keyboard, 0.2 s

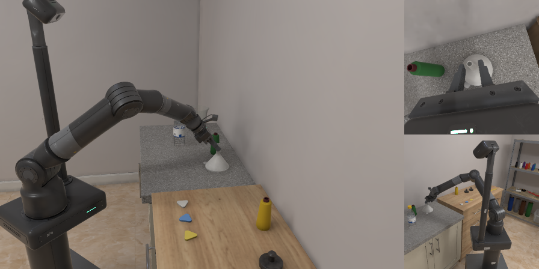R 85 640 1389, 64 76 15, 22 1 -98, 32. Camera 1579, 1 39 92, 100 -3 0

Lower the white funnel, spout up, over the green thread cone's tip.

> d11 f12 w2 x3
